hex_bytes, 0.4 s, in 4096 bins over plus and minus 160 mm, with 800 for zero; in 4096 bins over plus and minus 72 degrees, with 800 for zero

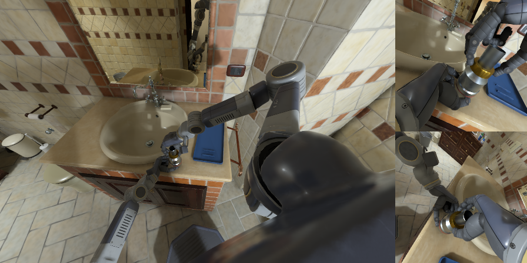R -119 551 353, 0 100 0, -99 0 15, 43, tips 15 16 124, 24 74 125, 6 75 125, -10 42 56, -22 42 51. L -128 642 348, 77 50 39, 46 0 -89, 32, tips 16 -14 124, 15 -79 125, 6 -45 63, -10 -42 56, -22 -41 51. Base. Head -35 48. Camera 670, 0 75 67, 100 0 0

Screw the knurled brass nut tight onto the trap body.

7F88098017F87FEA15B4A800800800800800800800800800800800800800800800800800800800800800D24800800800800800800800800800800800800800800800800800800800800
